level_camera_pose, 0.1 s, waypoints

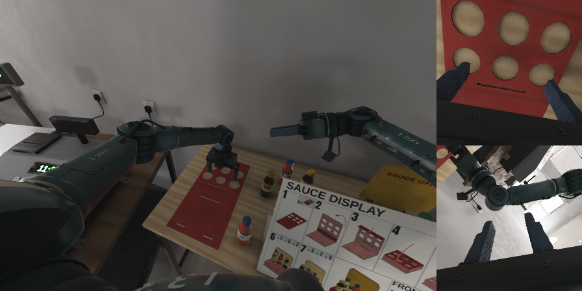R 170 302 427, -92 31 23, -35 -43 -83, 45. L 18 578 506, 0 100 1, 91 1 -42, 110. Base. Camera 625, 0 64 77, 100 0 0
R543575357408531523465457417045 L504644376500600501591501458110 B500500500

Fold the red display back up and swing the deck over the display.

R536580361405521524468445423045 L504644376500600502591501459110 B499500500
